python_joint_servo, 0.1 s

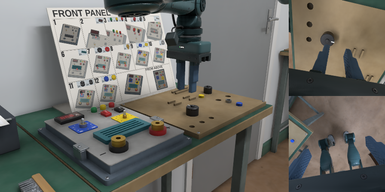R joints 113 26 -91 99 -68 95 -105, 412 -63 270, 0 0 -100, 0 -100 0, 110. L joints 50 84 -58 123 83 -86 -20, 343 368 73, 0 0 -100, 85 53 0, 30. Torso joints 366. Base. Camera -338 581 269, 94 -14 -30, -15 -99 -1
right.servo_j([1.976, 0.447, -1.590, 1.735, -1.184, 1.664, -1.839])
right.gripper.move(0.110)
left.servo_j([0.878, 1.464, -1.012, 2.140, 1.444, -1.499, -0.348])
left.gripper.move(0.030)
torso.move(0.366)
base.move(0.000, 0.000, 0.000)

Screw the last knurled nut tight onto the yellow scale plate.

left.servo_j([0.891, 1.350, -1.007, 2.141, 1.401, -1.562, -0.092])
